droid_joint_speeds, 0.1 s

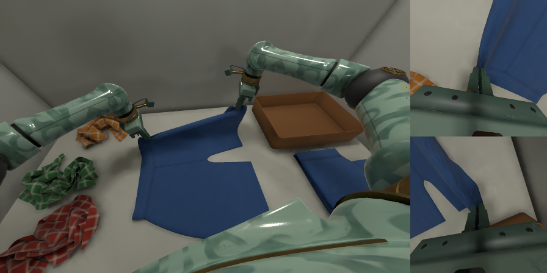R joints 89 55 -84 86 119 -98 -2, 549 -332 155, 7 13 -99, 88 -47 1, 4. L joints 86 20 -89 71 113 -91 -10, 567 82 94, 1 -16 -99, -100 -4 0, 4. Torso joints 319. Base. Head -20 52. Camera 145 -26 548, 58 -21 -78, -34 -94 0

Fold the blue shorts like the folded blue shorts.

[0.21, 0.11, -0.05, 0.34, 0.21, -0.34, 0.24, 0.95, 0.11, 0.03, -0.05, 0.16, 0.11, -0.21, 0.05, 1.00, 0.000, 0.000, 0.000, 0.00, 0.00, 0.00]
